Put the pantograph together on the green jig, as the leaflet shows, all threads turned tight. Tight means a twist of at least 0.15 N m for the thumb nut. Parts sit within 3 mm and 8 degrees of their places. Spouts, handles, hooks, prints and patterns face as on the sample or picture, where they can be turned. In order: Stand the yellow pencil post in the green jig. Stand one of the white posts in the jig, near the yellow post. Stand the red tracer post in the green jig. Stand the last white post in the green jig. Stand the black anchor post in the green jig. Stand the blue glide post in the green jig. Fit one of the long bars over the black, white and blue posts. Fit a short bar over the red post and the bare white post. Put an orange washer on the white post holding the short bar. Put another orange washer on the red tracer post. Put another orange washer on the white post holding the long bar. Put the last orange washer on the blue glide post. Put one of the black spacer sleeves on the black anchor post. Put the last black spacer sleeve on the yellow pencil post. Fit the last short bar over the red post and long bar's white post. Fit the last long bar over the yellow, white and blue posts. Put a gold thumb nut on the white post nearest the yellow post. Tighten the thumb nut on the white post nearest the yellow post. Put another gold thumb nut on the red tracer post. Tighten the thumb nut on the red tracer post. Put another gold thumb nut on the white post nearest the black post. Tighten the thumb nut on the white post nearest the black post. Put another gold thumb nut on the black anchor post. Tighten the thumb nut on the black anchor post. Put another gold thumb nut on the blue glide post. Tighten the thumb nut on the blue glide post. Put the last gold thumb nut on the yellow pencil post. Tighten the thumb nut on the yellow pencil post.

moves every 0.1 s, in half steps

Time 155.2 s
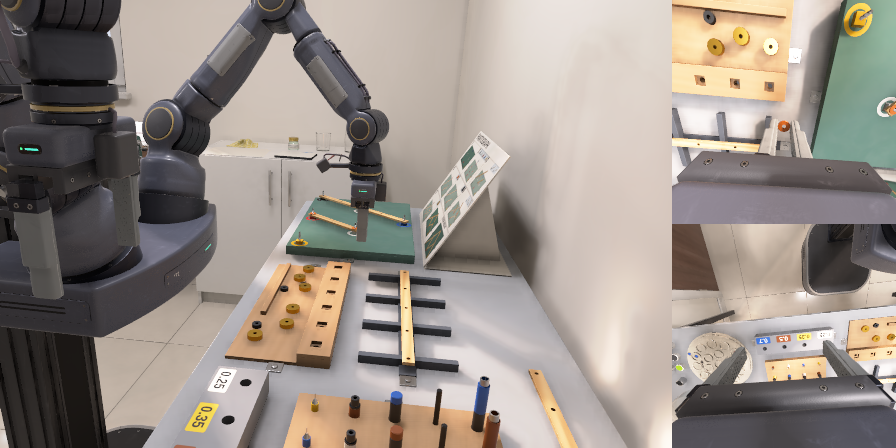C518 R446546353500600500514500599110e385457392 L519587495500600500512500599017e470472520

L545498599
L545500601
L547500601
L545498599
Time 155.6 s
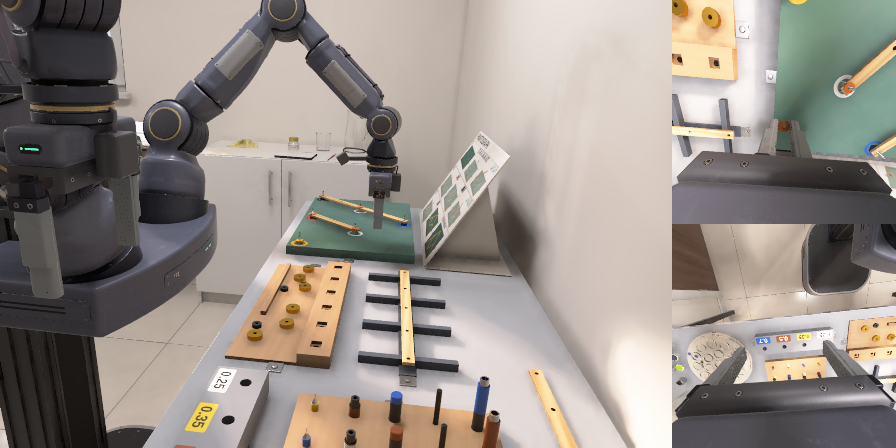C518 R446546353500600500514500599110e385457392 L529587517500600500512500599017e472476531

L547498603
L547498603
L545500599
L545500599
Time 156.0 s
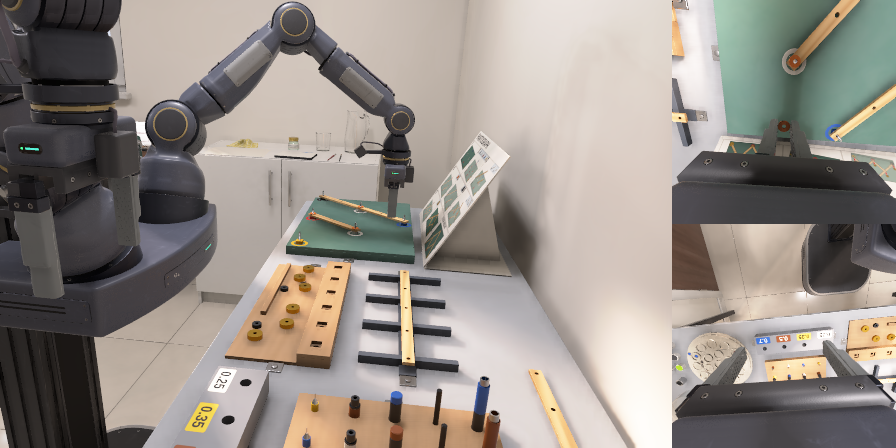C518 R446546353500600500514500599110e385457392 L538587536500600500512500599017e476483540

L543500597
L541506593
L537514585
L524524553
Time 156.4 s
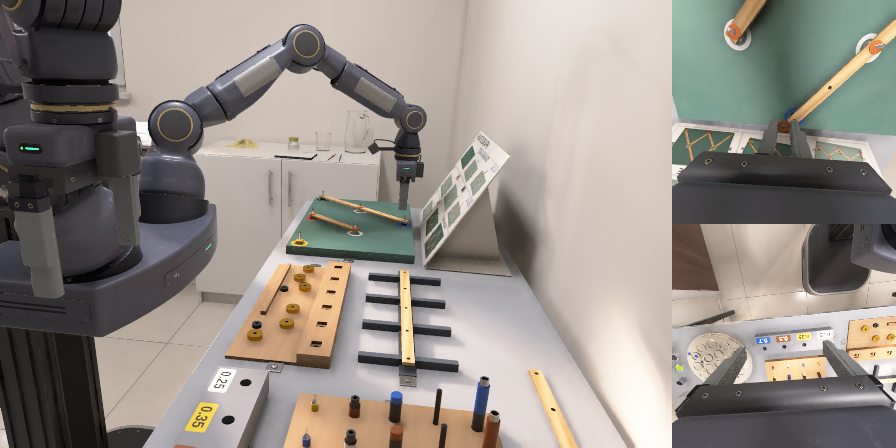C518 R446546353500600500514500599110e385457392 L548589557500600500512500599017e481494547

L511528524
L502518506
hold
hold
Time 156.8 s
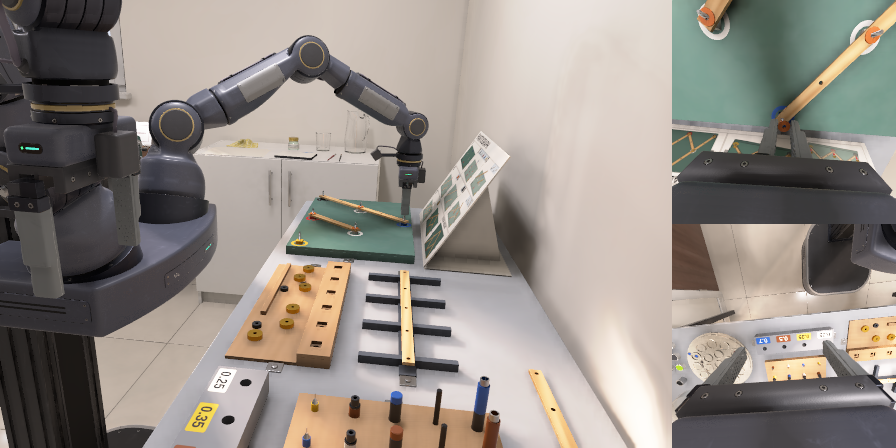C518 R446546353500600500513500599110e385457392 L551593563500600500512500599017e483498548

hold
hold
L498498498
L498496496
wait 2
